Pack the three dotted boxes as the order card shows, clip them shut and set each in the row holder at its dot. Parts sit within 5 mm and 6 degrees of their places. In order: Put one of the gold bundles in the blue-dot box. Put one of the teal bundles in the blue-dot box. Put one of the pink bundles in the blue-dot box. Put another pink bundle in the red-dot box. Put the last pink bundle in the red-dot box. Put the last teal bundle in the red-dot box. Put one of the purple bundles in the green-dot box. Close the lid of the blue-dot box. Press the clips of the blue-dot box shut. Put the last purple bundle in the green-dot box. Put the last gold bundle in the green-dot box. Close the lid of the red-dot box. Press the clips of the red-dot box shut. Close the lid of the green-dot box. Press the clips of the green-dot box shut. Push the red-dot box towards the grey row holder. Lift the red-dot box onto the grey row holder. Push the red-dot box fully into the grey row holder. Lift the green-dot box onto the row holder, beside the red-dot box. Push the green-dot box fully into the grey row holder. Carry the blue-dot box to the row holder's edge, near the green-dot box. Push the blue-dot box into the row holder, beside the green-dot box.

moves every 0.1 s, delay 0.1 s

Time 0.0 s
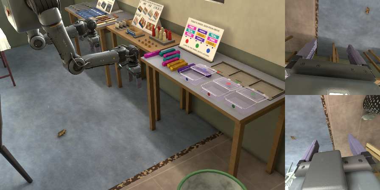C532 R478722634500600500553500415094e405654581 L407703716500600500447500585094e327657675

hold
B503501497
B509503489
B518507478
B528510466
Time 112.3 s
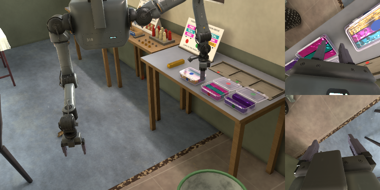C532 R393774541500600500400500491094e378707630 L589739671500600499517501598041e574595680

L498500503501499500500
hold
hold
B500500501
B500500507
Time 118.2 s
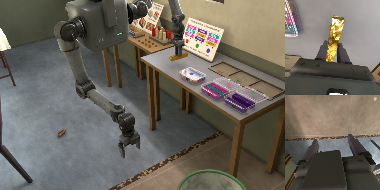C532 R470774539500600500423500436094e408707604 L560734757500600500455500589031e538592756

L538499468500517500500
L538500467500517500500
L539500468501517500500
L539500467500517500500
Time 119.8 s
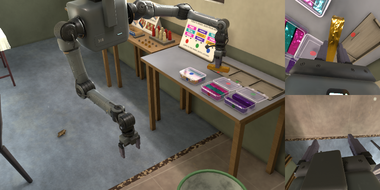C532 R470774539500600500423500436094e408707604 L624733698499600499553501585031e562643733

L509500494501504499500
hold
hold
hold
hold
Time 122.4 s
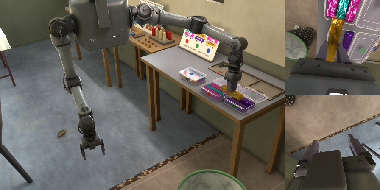C532 R420774535500600500405500470094e387707619 L625733619500600500584500554031e578646672

hold
R500502500 L500499500
R500505500e500505500 Le501502501
R501509500e500511500 Le501506503
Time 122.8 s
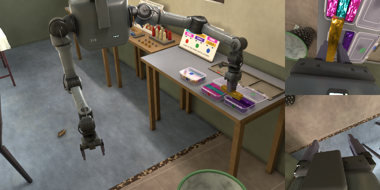C532 R419775535500600500405500470094e387707619 L624733619500600500584500554031e578646672

R500513500e500515500 L500499500e501509503
R500516500e500516500 Le502509503
R500517500e500518500 Le502506503
R500517500e500518500 Le503503503
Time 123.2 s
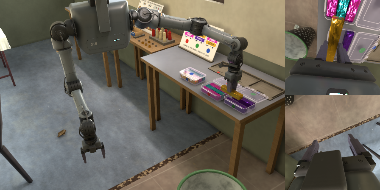C532 R419781535500600500405500470094e387713619 L624733619500600500584500554031e579649673

R500516500e500517500 Le503501503
R501515500e500515500 L500500500e502501502
R501512500e500512500 Le502501501
R500507500e500507500 L500501500
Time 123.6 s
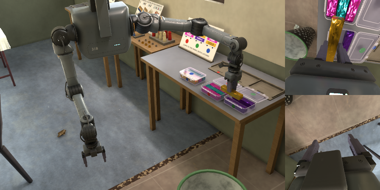C532 R420788535500600500405500470094e387720619 L624733619500600500584500554031e580650674

L500500500
hold
hold
L501500500
L505500500
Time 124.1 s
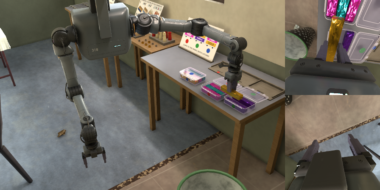C532 R420789535500600500405500470094e387722619 L624733619500600500584500554031e580650674

L511500499
L520501498e500500480
L525501497500499500500e500499470
L522499497e499500471
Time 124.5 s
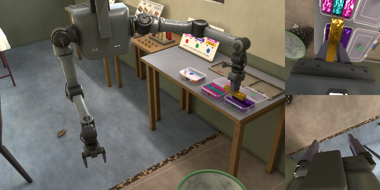C532 R419789535500600500405500470094e387722619 L631734619500600500584500554031e580651669

L515500499e499499478
L507501500
L502500500
hold
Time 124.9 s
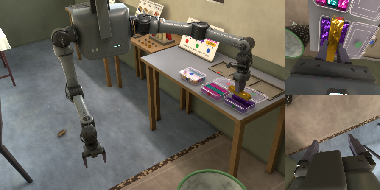C532 R420789535500600500405500470094e387722619 L636734618500600500584500555031e579651660

hold
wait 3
L499500501
hold
L500500500
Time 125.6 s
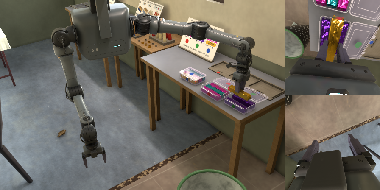C532 R420789535500600500405500470094e387722619 L636734618500600500584500555031e580651660

hold
hold
L501506499
L502514498
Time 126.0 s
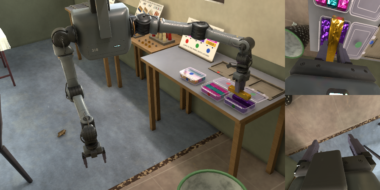C532 R420789535500600500405500470094e387722619 L636734618500600500584500555031e580651660

L502521496
L503525496
L502524498
L501520500
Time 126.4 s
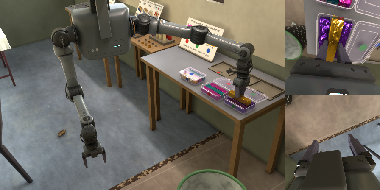C532 R419789535500600500405500470094e387722619 L637744616500600500584500555031e578655653

L501516501
L500511500500499500510
L500505500500499500505
hold
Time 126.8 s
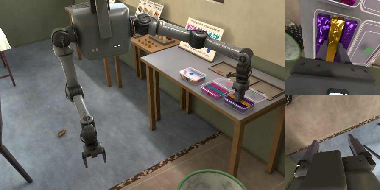C532 R419789535500600500405500470094e387722619 L637750616500600500583500555031e575658648

hold
hold
L500500499
hold
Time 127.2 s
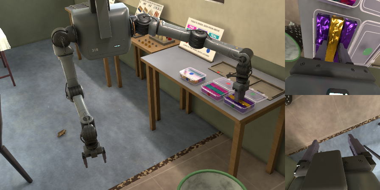C532 R420789535500600500405500470094e387722619 L637750617500600500583500555036e575659648

hold
hold
L500492500
L499484502500501500500
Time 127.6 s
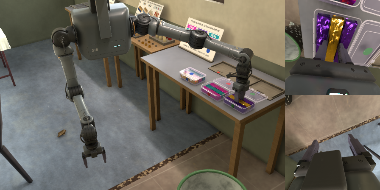C532 R420789535500600500405500470094e387722619 L637750616500600500583500555036e575659647

L496475510
L492470519500501499464
L493478522500505497500
L495490520499511495500
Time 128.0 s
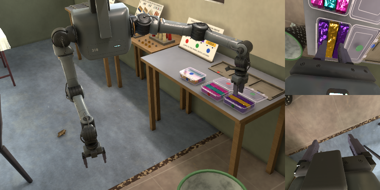C532 R420789535500600500405500470094e387722619 L635738622502600500585498553036e580653664

L495497521498515493500
L494499525498516492500
L494499529499516492500
L494499529499517492500
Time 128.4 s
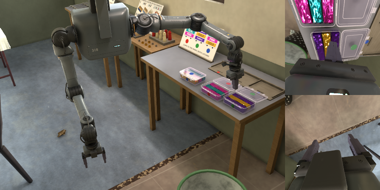C532 R420789535500600500405500470094e387722619 L633737632512599496594489534000e580646685

L494499528498517493500
L493500528498516493500
L493499529498516492500
L493499529498516492500
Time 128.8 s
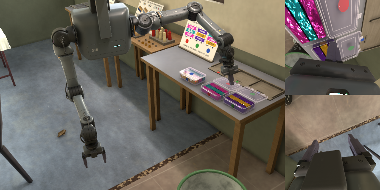C532 R420789535500600500405500470094e387722619 L631737645522597490597479510000e576633701

L494499528498516492500
L494499528498516492500
L493498528499516492500
L493498528499516492500
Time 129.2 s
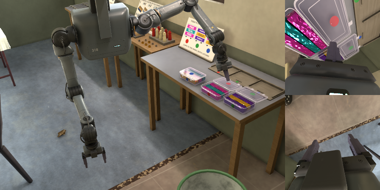C532 R420789535500600500405500470094e387722619 L629736657530593480593467487000e570622711

L494499528498516492500
L493499528498516492500
L493498528498516492500
L493498528498516492500
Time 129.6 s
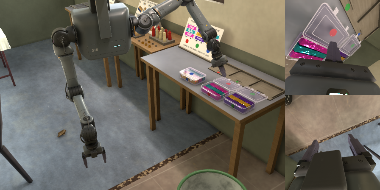C532 R420789535500600500405500470094e387722619 L626736670535589470583455466000e564614717

L493499528498517492500
L492499527498517492500
L492499527499516492500e492500510
L493498528499516491500
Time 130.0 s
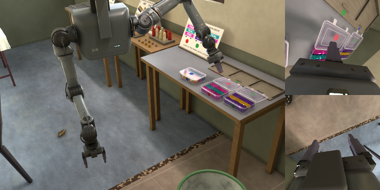C532 R420789535500600500405500470094e387722619 L623735682536583458566445448000e561611720

L493499527498516492500
L493499525498515493500
L494499519499511494500
L495499513499507496500
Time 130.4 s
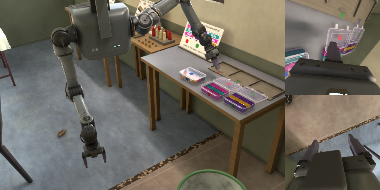C532 R420789535500600500405500470094e387722619 L621734694535578448545437437000e559613724

L497500506499504498500
hold
L501500500
hold
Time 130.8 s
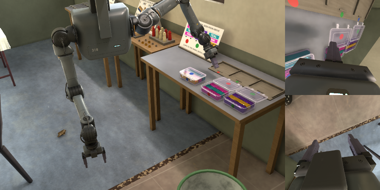C532 R420789535500600500405500470094e387722619 L620734696534576445540435435000e558615726

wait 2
R500501500
R500505500e500505500 L500499500e498500500
R500509500e500510500 Le496501500
R500513500e500514500 Le495502500
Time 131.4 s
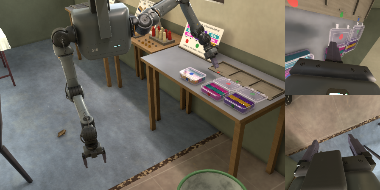C532 R420790535500600500405500470094e387723619 L620734696535576445540435435000e558615726

R500514500e500514500 Le494502500
R500512500e500513500 L500501500e495503500
R500508500e500509500 Le497503500
Re499504500
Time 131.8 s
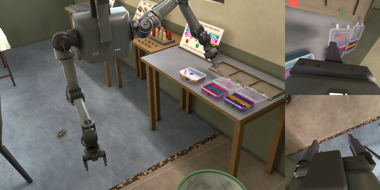C532 R420796535500600500405500470094e387729619 L620734696535576445540435435000e556616726

hold
hold
hold
hold
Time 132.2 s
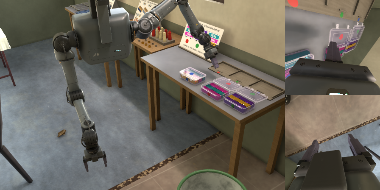C532 R419797535500600500405500470094e387730619 L620734696535576445540435435000e555616726

L502504500499500499500
L503509501497500498500
L505516501495500497500
L507520501493499496500
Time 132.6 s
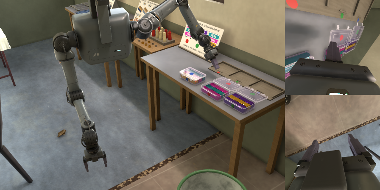C532 R420797535500600500405500470094e387730619 L621737696536574443539433437000e556619726

L506518500494499496500
L504512501496500497500
L502505501498500498500
L501502500
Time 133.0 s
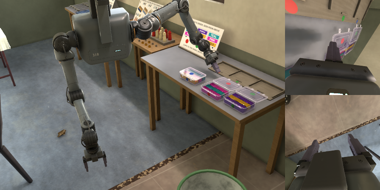C532 R419797535500600500405500470094e387730619 L623744697539567437536426443000e558631729

hold
L500500500
L500501500
L502507497
L504514494
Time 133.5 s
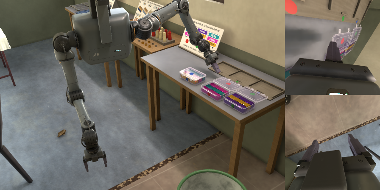C532 R420797535500600500405500470094e387730619 L623744696540567437536426443000e558632729

L506519491
L507521490e502522502
L507518489e492520510
L506513490e490518512
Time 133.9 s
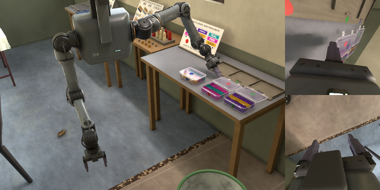C532 R420797535500600500405500470094e387730619 L626752693540567437536426444000e560639729

L504499493e491505510
L502479496e491486508
L496468497e489470506
L491466493e488468505
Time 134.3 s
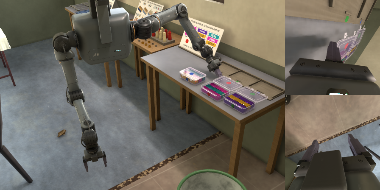C532 R419797535500600500405500470094e387730619 L627751690540567437536426444000e555641734

L485468488e487468504
L480473484e490469500
L475479482e491473499
L473486480
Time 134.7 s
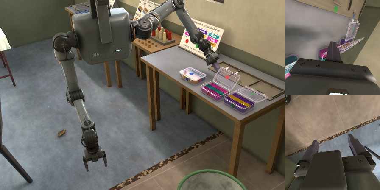C532 R420797535500600500405500470094e387730619 L621737685540567438536426443000e550626735

L473492479502500502500
L475497477507500505500
L480502476511501508500
L485506477513501510500
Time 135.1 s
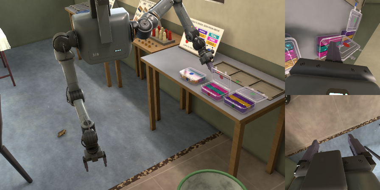C532 R419797535500600500405500470094e387730619 L609733677538572441539430440000e548617733

L487508478514500511500
L488508478515500511540
L489508476515500510540
L489507472515500510540
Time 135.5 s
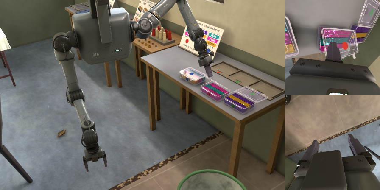C532 R420797535500600500405500470094e387730619 L602736667526587458547451426000e554611724

L488506469515500511540
L488506468515500511540
L488505467515500510540
L487505467515500510540
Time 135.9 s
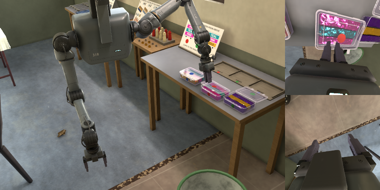C532 R420797535500600500405500470094e387730619 L597739654512597480552476418022e564615712

L489504473513500508540
L492502482509500506526
L496501491505500504500
hold
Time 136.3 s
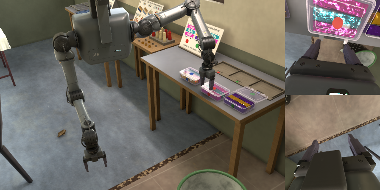C532 R419797535500600500405500470094e387730619 L591740643501600498553498415077e574627702

hold
hold
L500501499
L499505499
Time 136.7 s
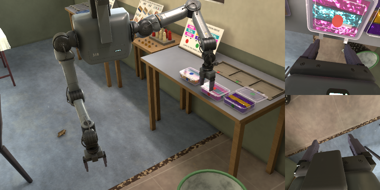C532 R420797535500600500405500470094e387730619 L591740642500600500553500415076e574629701

L499510499
L499511499
L500511498500501499500
L501514499
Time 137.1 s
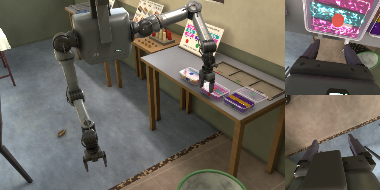C532 R420797535500600500405500470094e387730619 L591744642500600500553500415076e575631700

L502516501
L503515503
L504513503
L503507502
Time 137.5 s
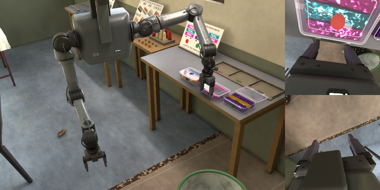C532 R419797535500600500405500470094e387730619 L592751642500600500553500415076e576635698

L501503501
hold
L500500500
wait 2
L497492497
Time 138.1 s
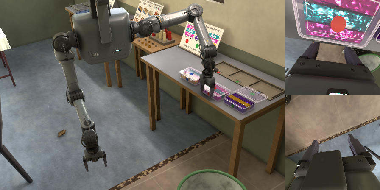C532 R420797535500600500405500470094e387730619 L592752642500600500553500415076e577636698

L495483495
L499470498500500501500
L507462503499500500460
L521469508495500497460
